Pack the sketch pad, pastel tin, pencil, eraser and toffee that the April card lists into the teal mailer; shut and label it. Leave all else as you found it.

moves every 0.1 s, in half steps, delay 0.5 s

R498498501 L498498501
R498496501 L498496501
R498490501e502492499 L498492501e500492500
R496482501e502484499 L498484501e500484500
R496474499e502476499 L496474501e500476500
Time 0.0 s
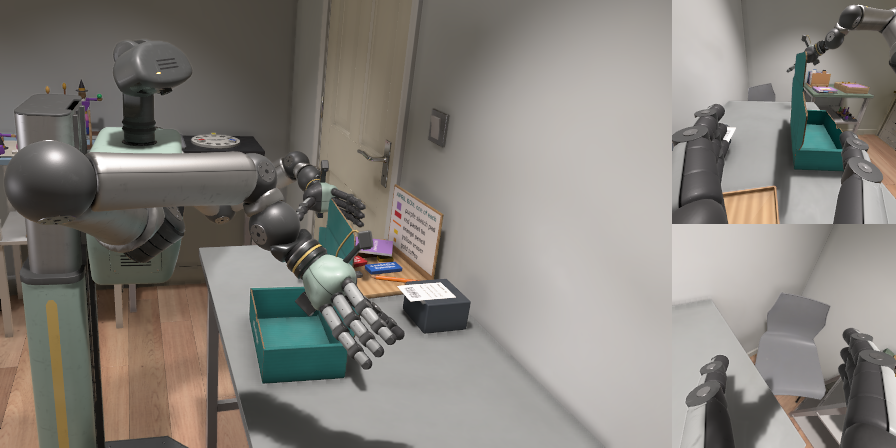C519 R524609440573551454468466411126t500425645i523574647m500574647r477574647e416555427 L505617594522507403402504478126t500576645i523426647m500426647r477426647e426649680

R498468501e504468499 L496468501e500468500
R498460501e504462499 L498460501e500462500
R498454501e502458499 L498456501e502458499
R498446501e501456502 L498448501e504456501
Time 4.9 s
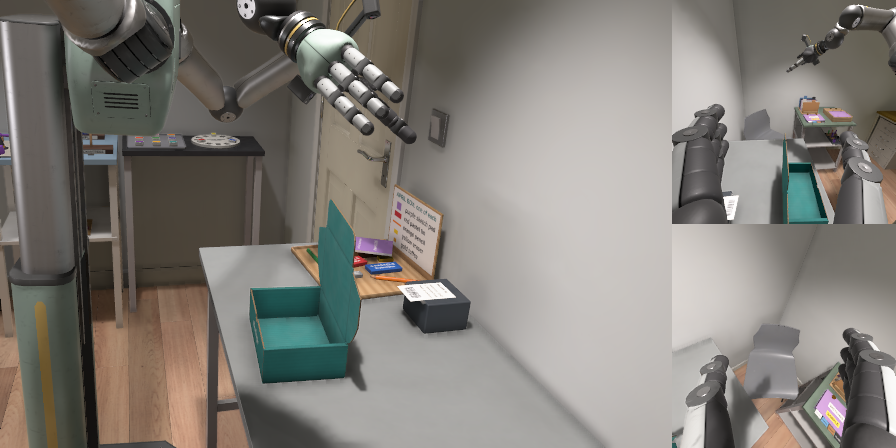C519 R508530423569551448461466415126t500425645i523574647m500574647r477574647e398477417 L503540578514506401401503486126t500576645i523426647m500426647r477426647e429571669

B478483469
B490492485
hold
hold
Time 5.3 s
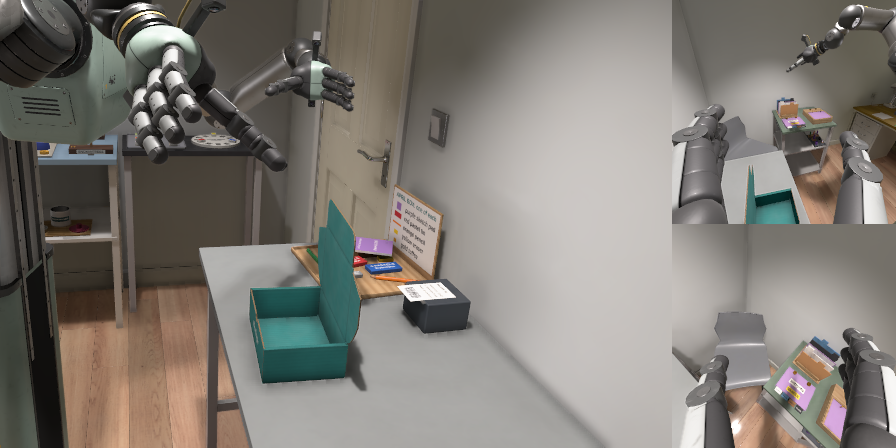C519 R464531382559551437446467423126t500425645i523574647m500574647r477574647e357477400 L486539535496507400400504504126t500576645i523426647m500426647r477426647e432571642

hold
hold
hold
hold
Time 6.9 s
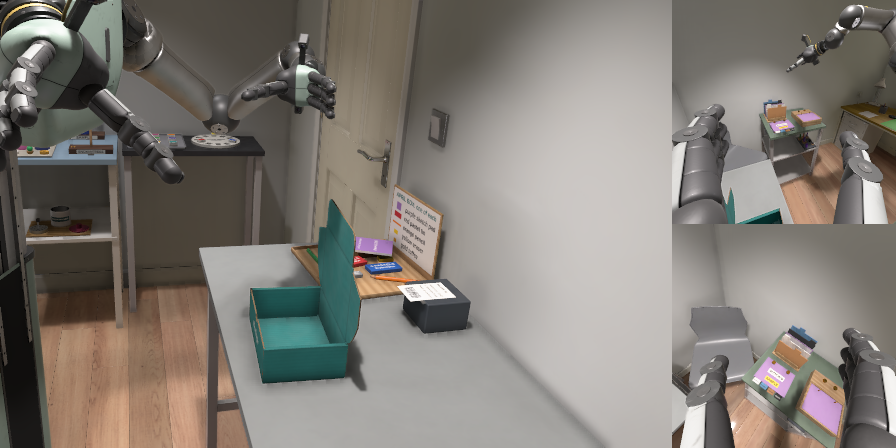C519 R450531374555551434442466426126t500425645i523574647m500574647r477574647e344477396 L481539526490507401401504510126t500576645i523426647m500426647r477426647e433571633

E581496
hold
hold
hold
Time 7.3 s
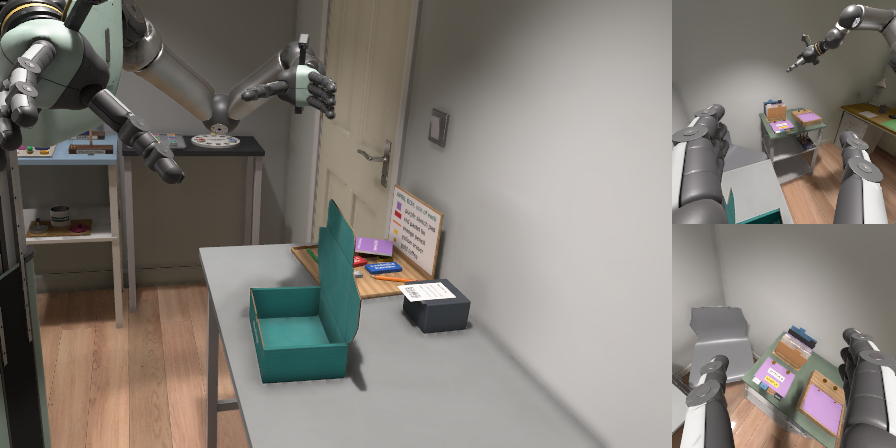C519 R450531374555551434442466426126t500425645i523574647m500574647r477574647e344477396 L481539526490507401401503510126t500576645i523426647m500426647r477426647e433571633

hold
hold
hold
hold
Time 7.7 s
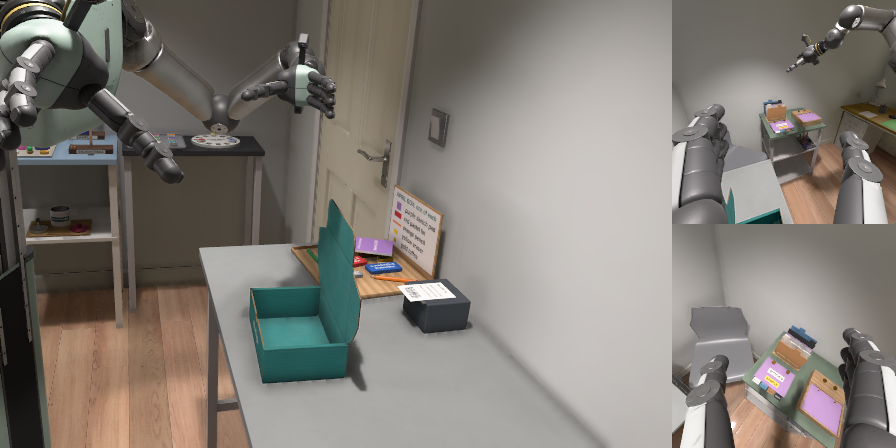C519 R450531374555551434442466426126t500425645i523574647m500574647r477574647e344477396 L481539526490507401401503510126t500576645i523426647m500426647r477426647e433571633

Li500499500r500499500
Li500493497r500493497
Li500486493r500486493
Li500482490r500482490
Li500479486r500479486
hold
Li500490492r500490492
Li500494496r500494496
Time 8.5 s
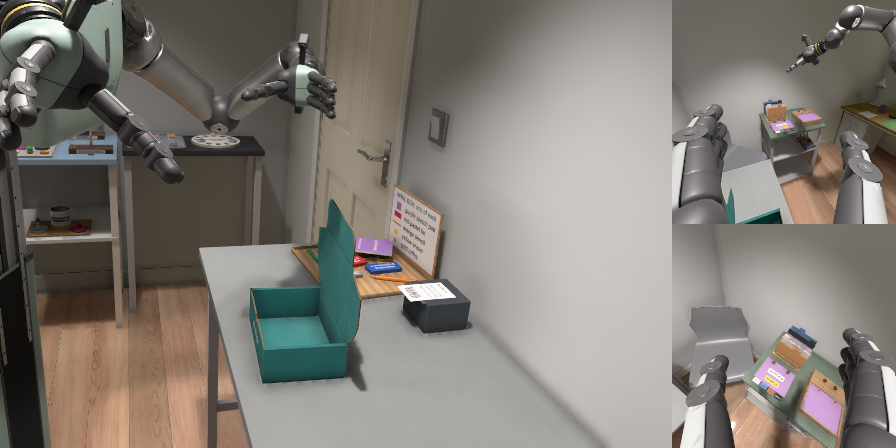C519 R450531374555551434442466426126t500425645i523574647m500574647r477574647e344477396 L481539526490507401401503510126t500576645i523420644m500426647r477420644e433571633

hold
L500502506500498500500t500498500m500502500
L505512518504494501500t500495502i500501501m500508503r500501501
L509524537508488501500t500499500i500500501m500501500r500500501
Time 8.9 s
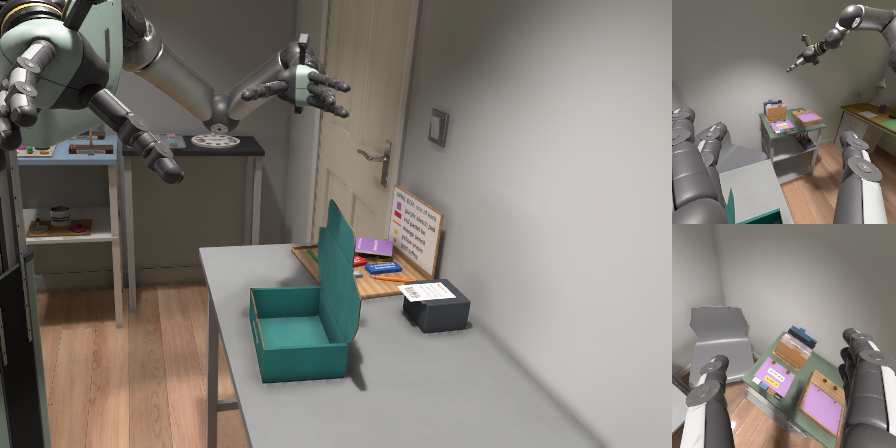C519 R450531374555551434442466426126t500425645i523574647m500574647r477574647e344477396 L481539526490507401401503510126t500576645i523401631m500426647r477401631e433571633

L515538556513482500500t500497501m500505502
L522550568515478501500t500491503i500504503m500514503r500504503
L526556576516476503500t500501500i500501500m500499500r500501500
L528556576516476503500t500496501i500501500m500506501r500501500
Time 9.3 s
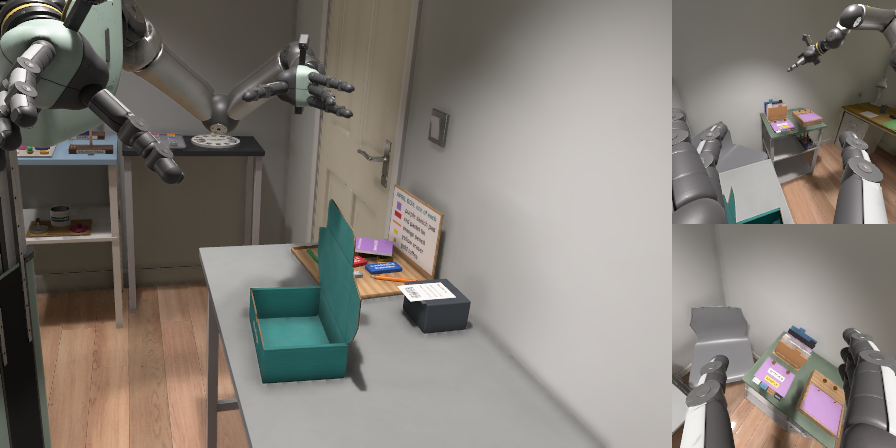C519 R450531374555551434442466426126t500425645i523574647m500574647r477574647e344477396 L482540527492508401400503508126t500574645i523397629m500428647r477397629e432571634

L528558576516474501500t500504498m500491497
L528558576518474504500i500495495r500495495
L528558576518474504500
L528558575517474506500
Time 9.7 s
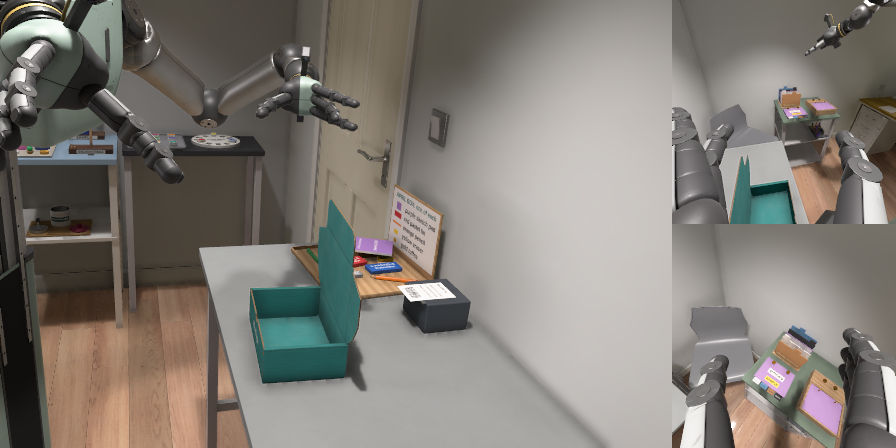C519 R450531374555551434442466426126t500425645i523574647m500574647r477574647e344477396 L487550539506517402400502495115t500570647i523401632m500436650r477401632e424570642

L528558575517474506500
L528556575517474506500
L528558575516474508500
L528558575516474509500
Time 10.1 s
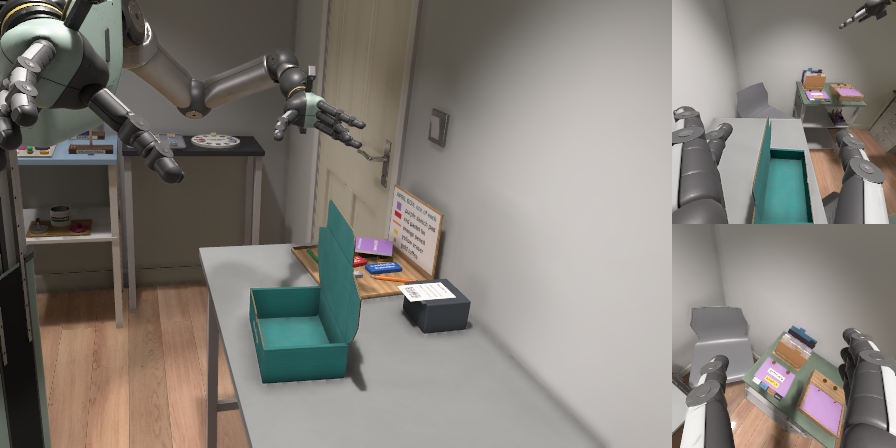C519 R450531374555551434442466426126t500425645i523574647m500574647r477574647e344477396 L495564558526531408404501473125t500572646i523403634m500430647r477403634e410565652

L528556575516474509500
L528556575514474509500
L529558573514474509500
L529560573515474511500
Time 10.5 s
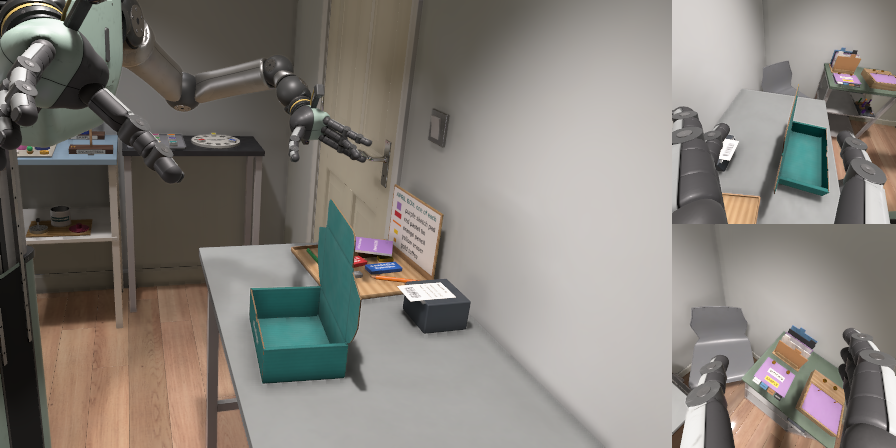C519 R450531374555551434442466426126t500425645i523574647m500574647r477574647e344477396 L502578575541544420411501455126t500573645i523402633m500429647r477402633e403562657

L528558575515474513500
L530556575513474513500
L530558575513474513500
L529556573513474513500
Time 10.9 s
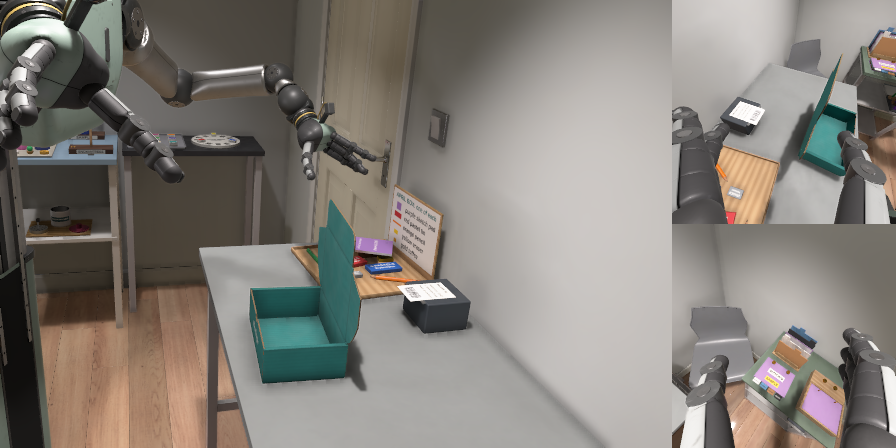C519 R450531374555551434442466426126t500425645i523574647m500574647r477574647e344477396 L509591592552555434421500439126t500573645i523402633m500429647r477402633e400561658

L529556573511474512500
L530558575510474514500
L529556573510474514500
L531556573510472514500
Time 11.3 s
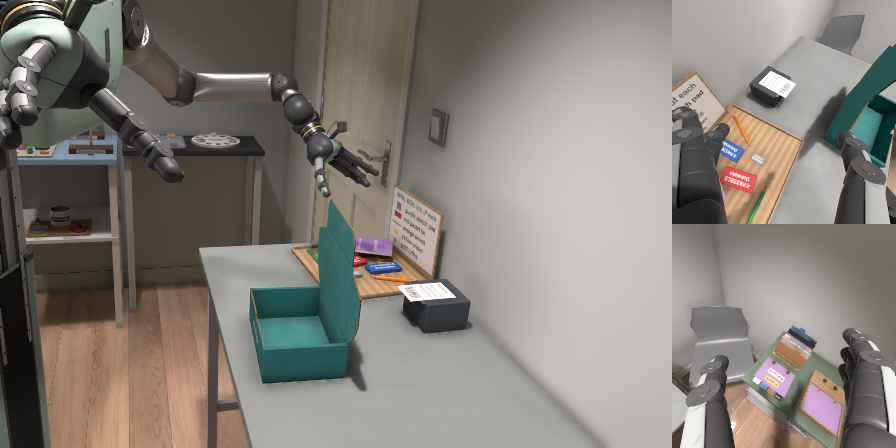C519 R450531374555551434442466426126t500425645i523574647m500574647r477574647e344477396 L515603607556565448433499426126t500573645i523402633m500429647r477402633e401561658

L530556575508474515500
L532558576507474517500
L532556576508474515500
L531554573508474515500
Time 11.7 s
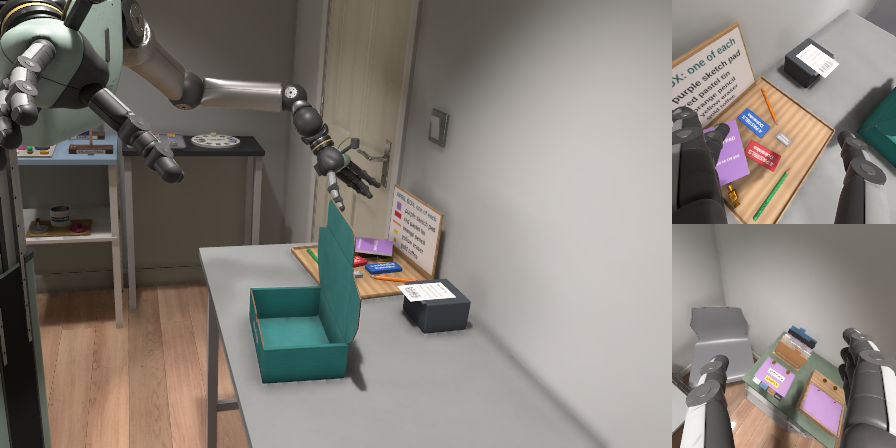C519 R450531374555551434442466426126t500425645i523574647m500574647r477574647e344477396 L523618625557575467451499413126t500573645i523402633m500429647r477402633e408562655

L528552570508474515500
L524544561506478513500
L517532545505484510500
L510516528504490506500
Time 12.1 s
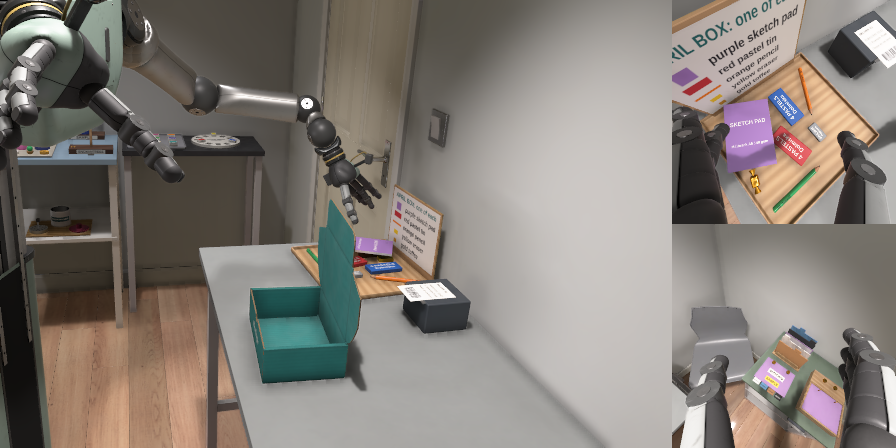C519 R450531374555551434442466426126t500425645i523574647m500574647r477574647e344477396 L531632642553583481469499405126t500573645i523402633m500429647r477402633e419564649

L503506511
hold
hold
hold
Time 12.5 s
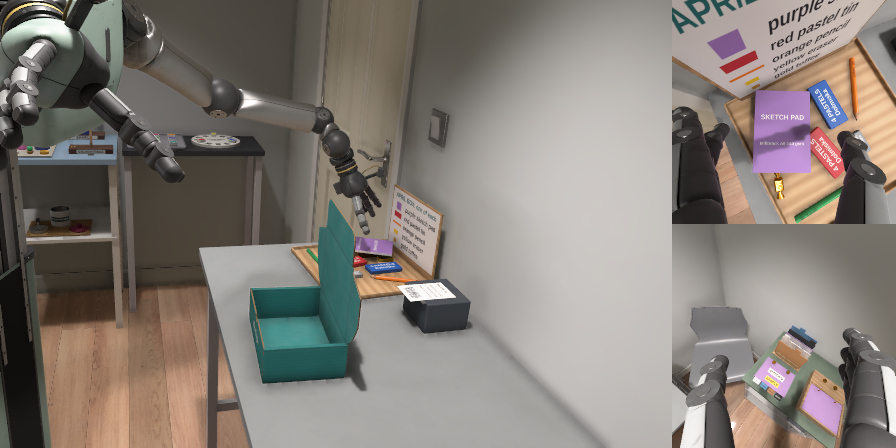C519 R450531374555551434442466426126t500425645i523574647m500574647r477574647e344477396 L536642655546589492484499401126t500573645i523402633m500429647r477402633e433562642

hold
hold
L496496499
L496494499
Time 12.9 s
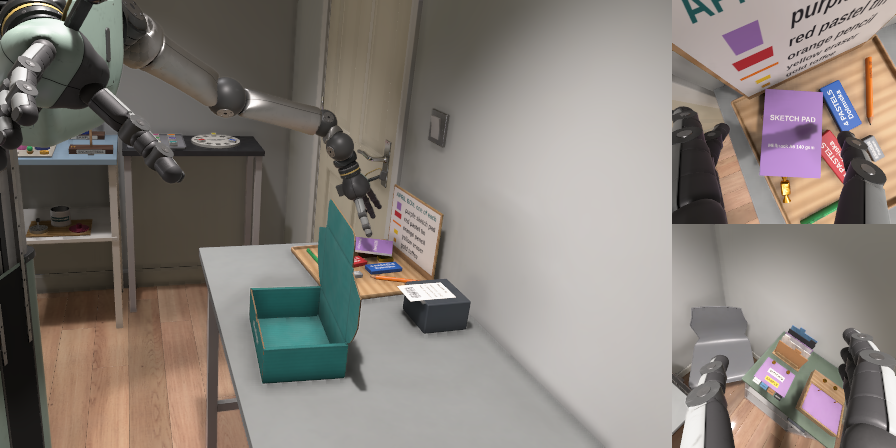C519 R450530374555551434442466426126t500425645i523574647m500574647r477574647e344477396 L537643657545589494486500401126t500573645i523402633m500429647r477402633e434562640

L496496499
hold
hold
L496514494
L494532487
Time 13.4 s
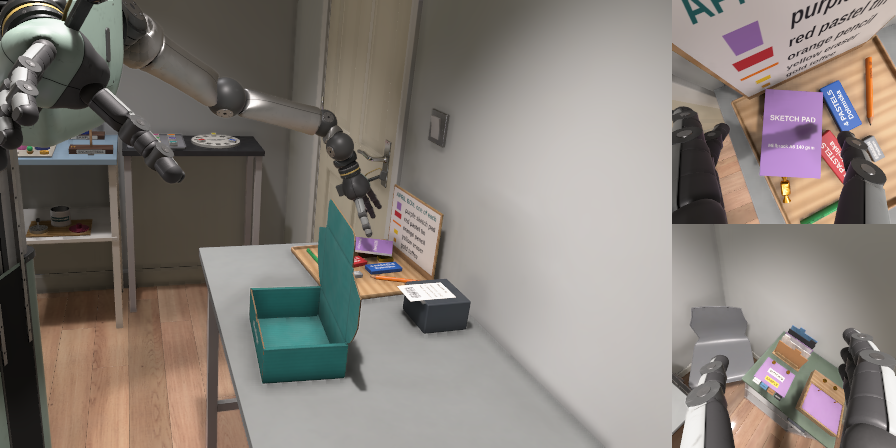C519 R450531374555551434442466426126t500425645i523574647m500574647r477574647e344477396 L537643657545589494486500401126t500573645i523402633m500429647r477402633e434562641

L490544484499498502500
L492546487
L495540490
L497530495t500498500m500501500
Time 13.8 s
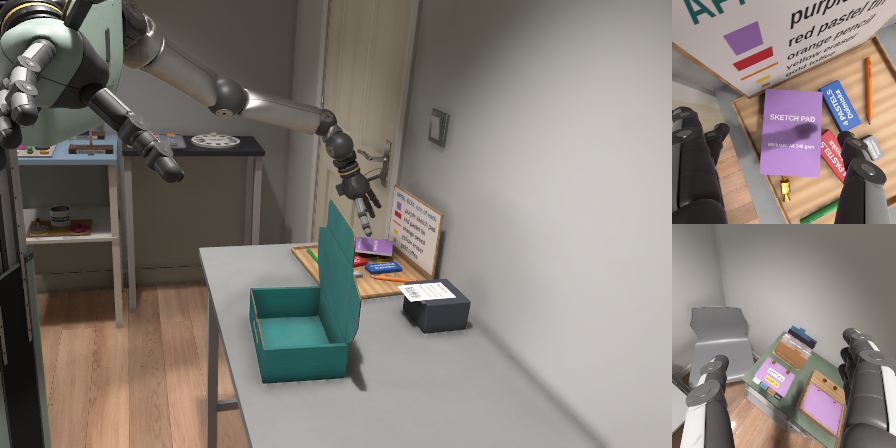C519 R450531374555551433442466426126t500425645i523574647m500574647r477574647e344477396 L537643657545589494486500401126t500573645i523402633m500429647r477402633e434562640

L499526497t500495500m500504500
L498522499t500492500m500508500
L500510500
Lt500498501i500496496m500504501r500496496
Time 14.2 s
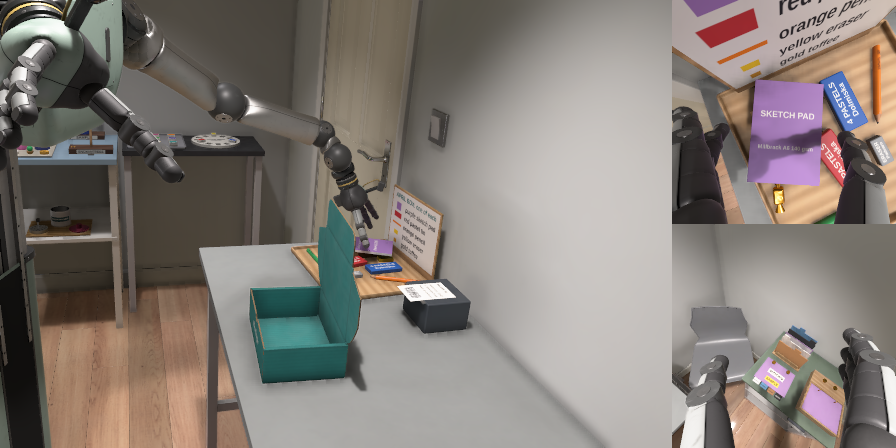C519 R450531374555551434442466426126t500425645i523574647m500574647r477574647e344477396 L536654654544589494487500401126t500573645i523402633m500429647r477402633e436565636

Lt500502499i500495496m500499499r500495496
Lt500499499m500502499
Lt500495499m500506499
Lt500491500m500509500
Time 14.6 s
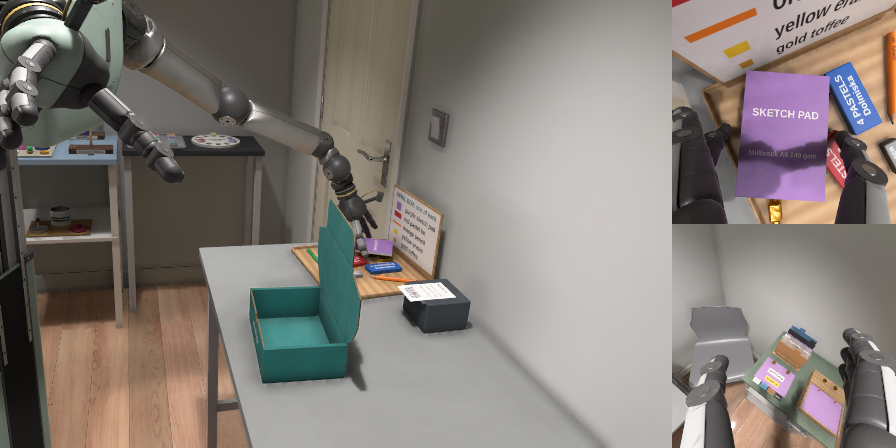C519 R450531374555551434442466426126t500425645i523574647m500574647r477574647e344477396 L536659653544589494487500401115t500567645i523402633m500435647r477402633e439565633

Lt500489500m500510500
Lt500491500m500505500
Lt500494500m500501500
Lt500502501m500508501
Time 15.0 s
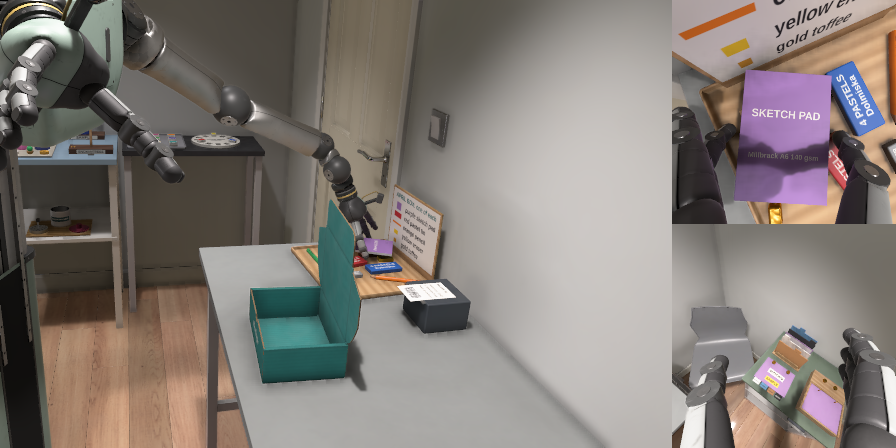C519 R450531374555551434442466426126t500425645i523574647m500574647r477574647e344477396 L536659653545589494487500401111t500566645i523400631m500437647r477400631e439565633

Lt500498501i500503502m500516501r500503502
Lt500494502i500506505m500522501r500506505
L496490499t500491501i500508507m500517500r500508507
L496478499t500486501i500506505m500518499r500506505
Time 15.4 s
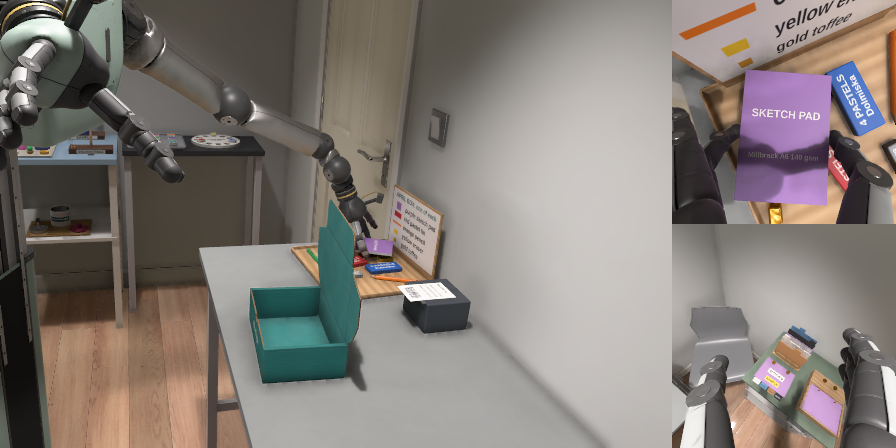C519 R450531374555551433442466426126t500425645i523574647m500574647r477574647e344477396 L536659653544589494487500401096t500558645i523398630m500444646r477398630e439565633

L496464499t500485501i500505503r500505503
L499456497
L498458499t500487501i500502501r500502501
L498466499498500499500e492488516
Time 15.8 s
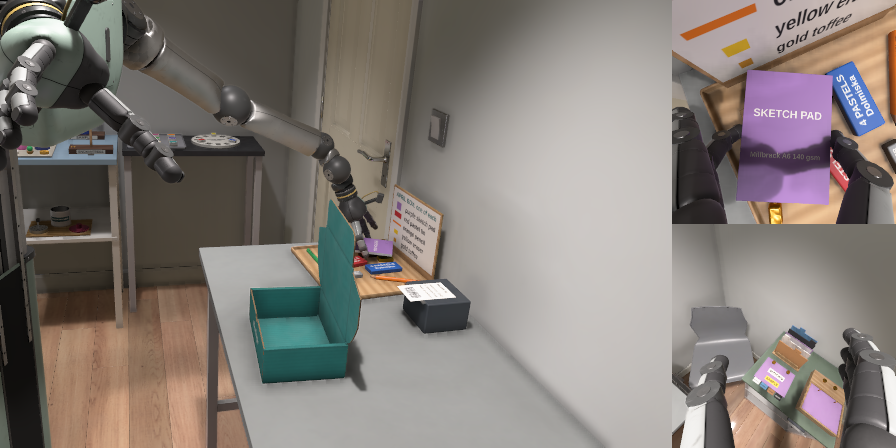C519 R450531374555551434442466426126t500425645i523574647m500574647r477574647e344477396 L536659653544589494487500401094t500561645i523404635m500448647r477404635e438565633

L498480499
hold
hold
hold
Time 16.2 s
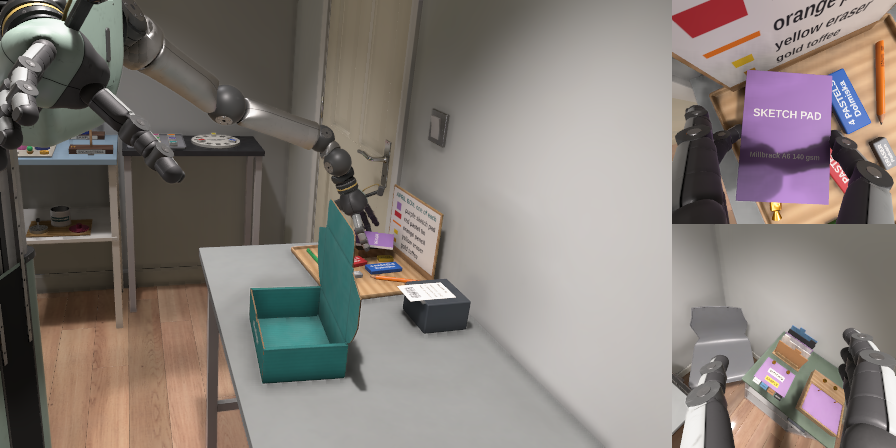C519 R450530374555551434442466426126t500425645i523574647m500574647r477574647e344477396 L536651653545589494487500401094t500559645i523413641m500447647r477413641e434565638

hold
L498496499e499510489
Le497520482
Le498524480
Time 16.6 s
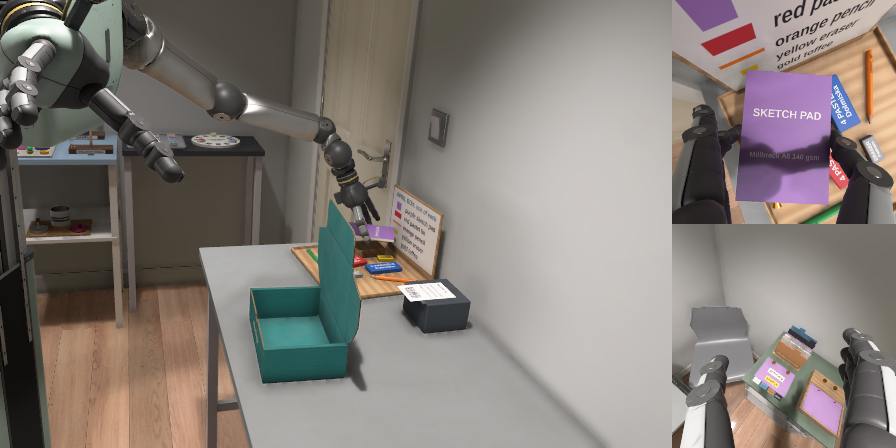C519 R450531374555551434442466426126t500425645i523574647m500574647r477574647e344477396 L536648653545589494487499401094t500559645i523415643m500447647r477415643e433564640

L498498499e498522480
Le499522479
L499498497e499524477
Le497524476
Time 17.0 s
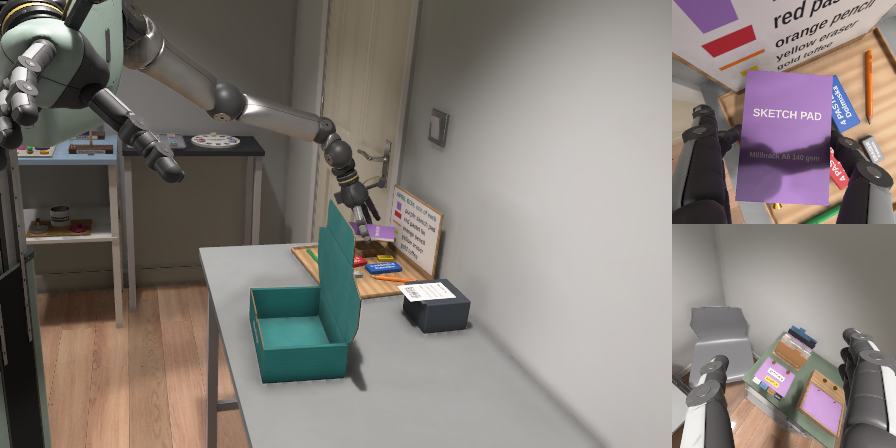C519 R450530374555551433442466426126t500425645i523574647m500574647r477574647e344477396 L536648653545589494487499401094t500559645i523415643m500448646r477415643e433566638

Le500522475
L498496499e501522473
Le501522471
L499498497e502522467
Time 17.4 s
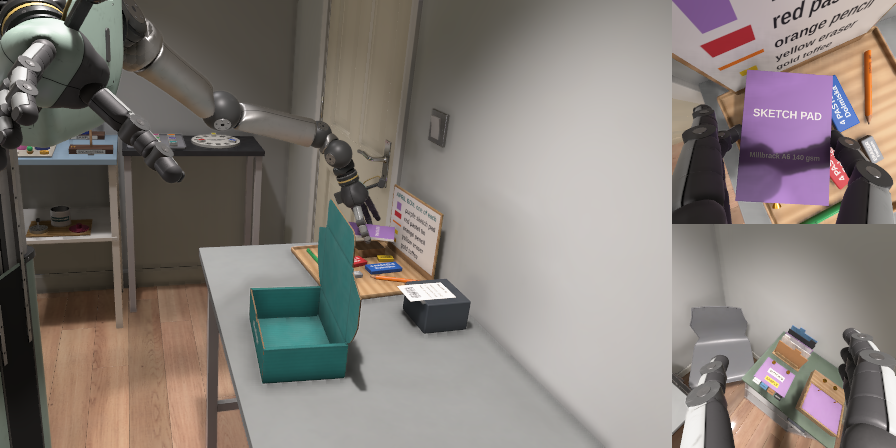C519 R450531374555551433442466426126t500425645i523574647m500574647r477574647e344477396 L536648653545589494487499401094t500559645i523415643m500448646r477415643e432572633

Le504520468
L499496497e505518466
Le506518464
Le507516465
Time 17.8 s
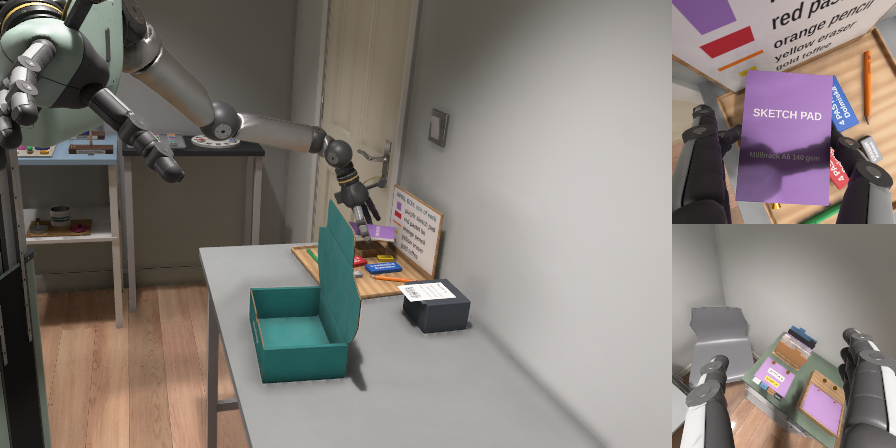C519 R450531374555551433442466426126t500425645i523574647m500574647r477574647e344477396 L536648653545589494487499401094t500559645i523415643m500448646r477415643e432577628

Le509514465
L500496500e509510465
Le511508466
Le513506468
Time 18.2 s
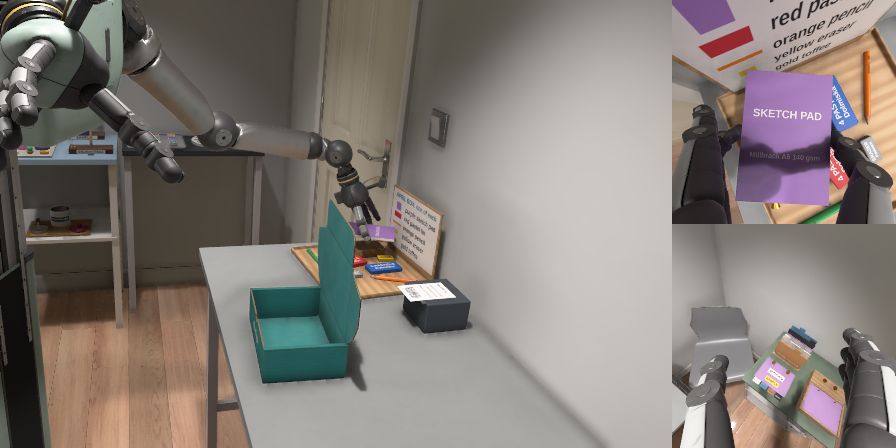C519 R450530374555551433442466426126t500425645i523574647m500574647r477574647e344476396 L536648653545589494487500401094t500559645i523415643m500448646r477415643e432581620

L499498497500500500500e513504468
Le514502471
L498496499e515500473
L497496501e515496473
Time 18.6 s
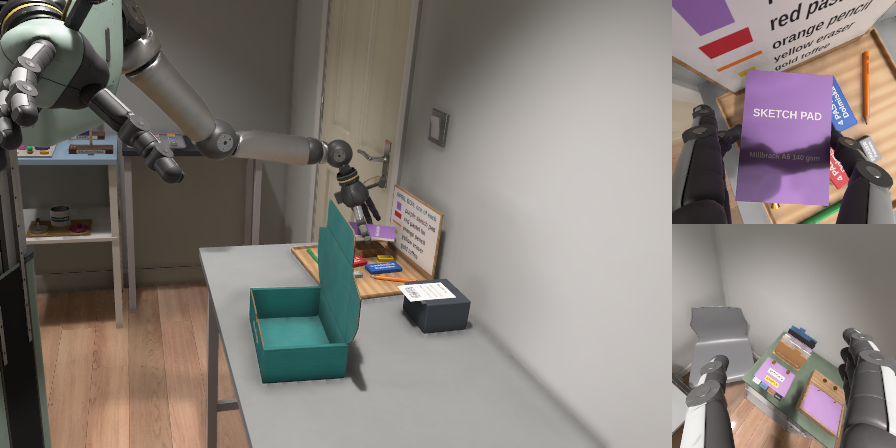C519 R450531374555551434442466426126t500425645i523574647m500574647r477574647e344476396 L536648653545589494487500401094t500559645i523415643m500448646r477415643e434584613

Le516494476
L498496499e516494478
L487496487499498502500e501508473
L473494472501496503500e483522463
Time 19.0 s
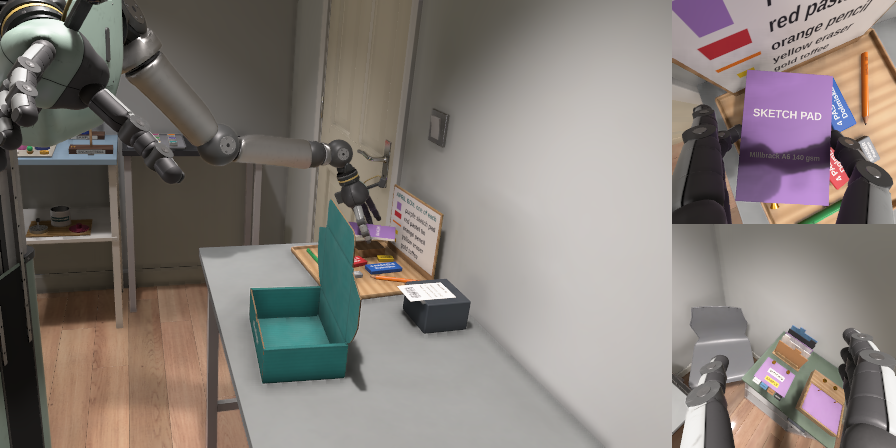C519 R450531374555551434442466426126t500425645i523574647m500574647r477574647e344477396 L536648653545589494487499401094t500559645i523415643m500448646r477415643e437584606

L455494451503492505500e461540447
L440492434500490506500
L431492423499488508500
L429492422501488509500
